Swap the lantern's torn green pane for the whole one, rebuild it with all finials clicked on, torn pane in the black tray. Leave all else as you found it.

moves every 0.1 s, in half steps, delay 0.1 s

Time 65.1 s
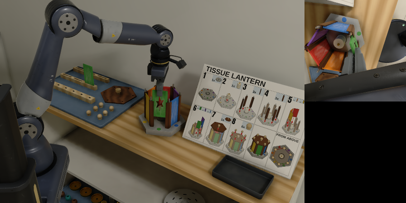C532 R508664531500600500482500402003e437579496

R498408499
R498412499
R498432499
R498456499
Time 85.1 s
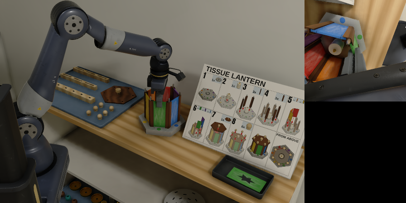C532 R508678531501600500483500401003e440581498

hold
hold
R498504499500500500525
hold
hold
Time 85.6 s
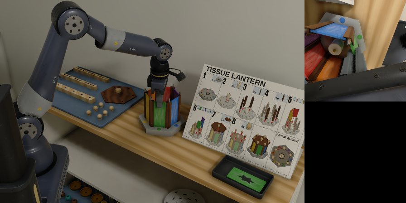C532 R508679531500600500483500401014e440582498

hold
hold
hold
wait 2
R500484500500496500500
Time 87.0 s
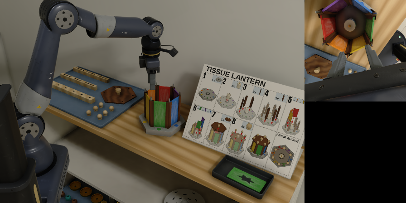C532 R498663545501600500517500402045e432578499

R439504585499470502500
R439512583501470503500
R441522584502468501500
R445536579502468501500
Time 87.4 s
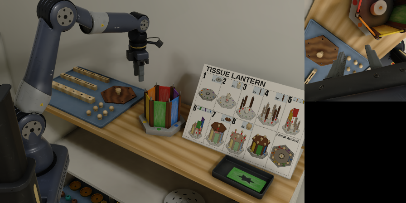C532 R485665564500600500540500408045e429579506

R449548574502468501500
R450558570500468500500
R450562570500468500500
R452564569502468501500
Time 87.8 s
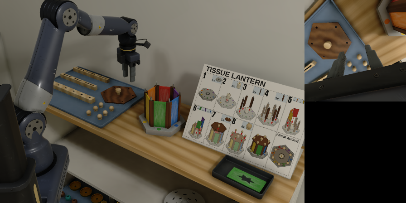C532 R473678582500600500564500423045e428585520

R453562567502468501500
R454558563502470501500
R458554558502474501500
R469540544500480500500
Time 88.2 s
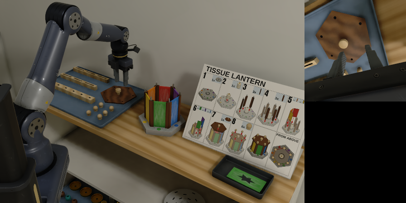C532 R463691596499600500579500439045e428592531

R481524527500486500500
R490510511
hold
hold
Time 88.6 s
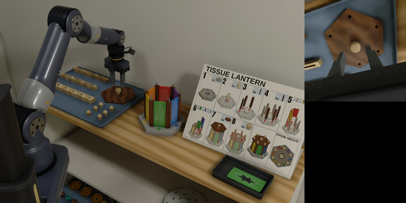C532 R461695600499600500583500444045e427595534

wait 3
R501498496
hold
hold
R501500498
hold
hold
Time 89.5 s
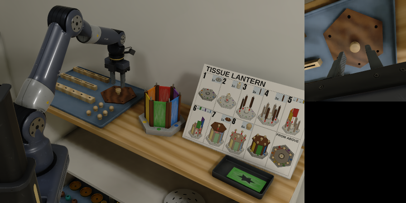C532 R461695600499600500583500444045e427595534

R501506498
R499518497
R498532499
R500540500501500498500
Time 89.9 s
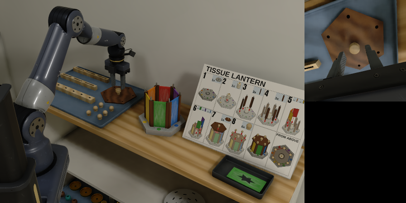C532 R461698599499600500583500444045e428595535

R500536500
R499524497
R499510497
hold
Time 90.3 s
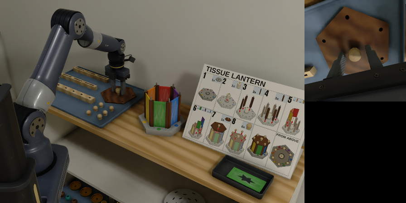C532 R461704600500600500583500444045e429598537

hold
R500498500500500500460
R500498500500500500460
R501500498500500500460
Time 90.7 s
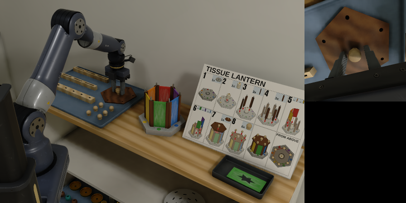C532 R461704600500600500583500444035e429599537

hold
hold
hold
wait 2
R499484497
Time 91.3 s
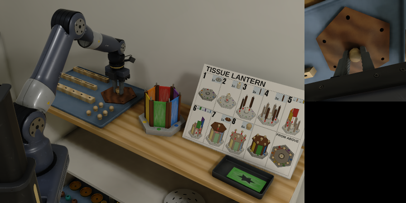C532 R461704600500600500583500444024e429599537

R499470497
R500462500
R500464500
R499478497
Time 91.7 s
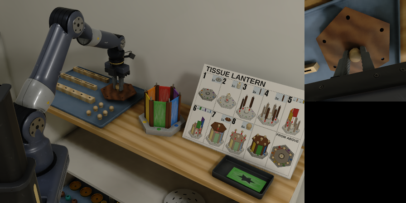C532 R461699600500600500583500444024e428597536

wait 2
R500498500
R501496498
R504486493
R511472487
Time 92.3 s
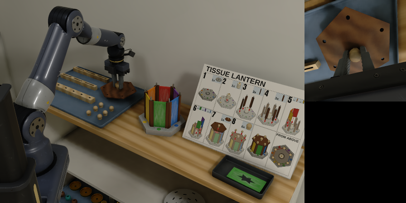C532 R461697599500600500583500444024e427595534

R522448478
R530430466
R534416461
R537412457
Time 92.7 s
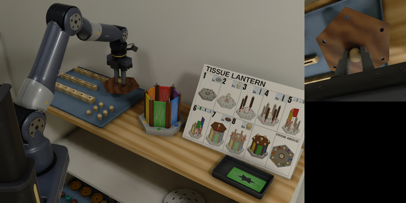C532 R466685594500600500583500444024e427589527

R539412458
R542414455
R546426448
R553440440
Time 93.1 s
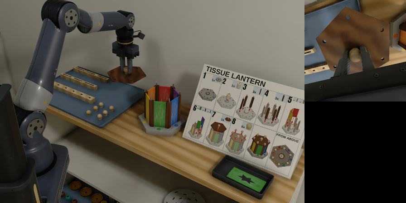C532 R475666585500600500583500444024e428583517

R562462432
R568480427
R571492424
R569498424499502497500
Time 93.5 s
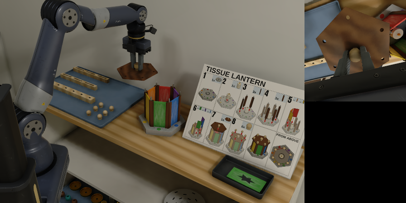C532 R489659570500600500583501444024e432582510

R570500422
R569500424
R568500427
R562502434
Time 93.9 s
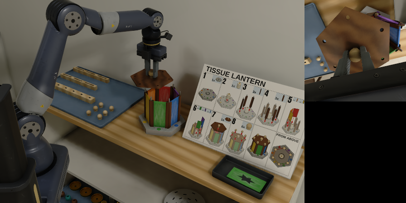C532 R504659553500600500582500443024e438582504

R540518456
R514530482
R501530496
R498522499
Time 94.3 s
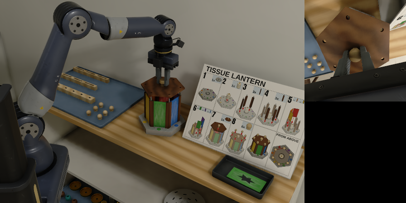C532 R511664546500600500582500443024e441584503

R500510500
R498502499
hold
hold
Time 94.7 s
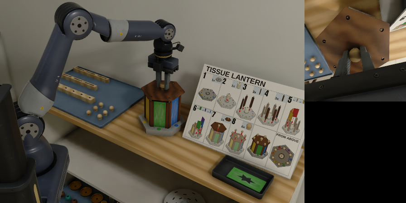C532 R511666545501600500582499443024e441584503

hold
hold
R497498501
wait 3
R500506500
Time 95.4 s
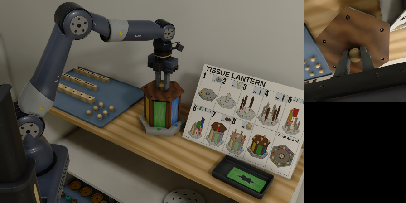C532 R511666546501600500582499443024e441584504

R500512500
R498514499
R498512499
hold
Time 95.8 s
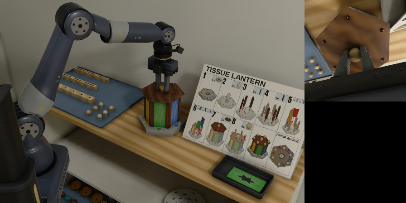C532 R511669546501600500582499443024e442584504

R498502499
hold
hold
R501500498500500500516
hold
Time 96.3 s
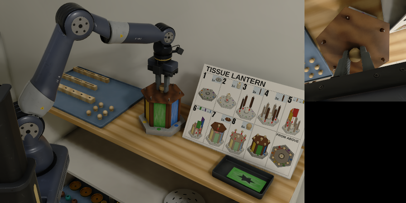C532 R511670546500600500582500443024e442584504

hold
hold
hold
hold
R498486499
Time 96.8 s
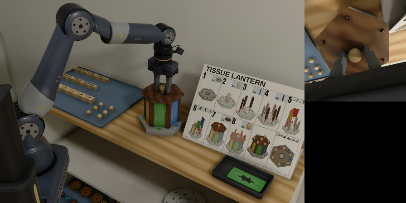C532 R511670546500600500582500443040e442585504

R493470502
R474460508500500500497
R450458517
R426472526
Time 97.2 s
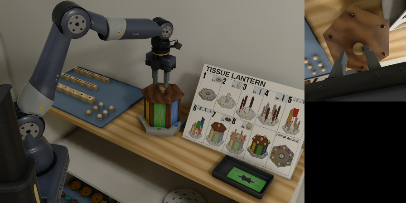C532 R506662548500600500582500443037e437581503

R409490534
R404502536
R405510534
R412530532
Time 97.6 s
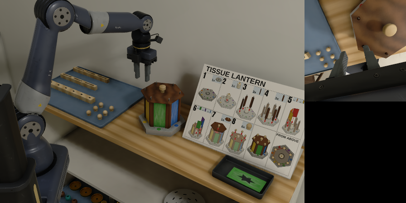C532 R488662554501600500582499443037e428577502

R419548528
R431564526499498502500
R438576524
R445584520
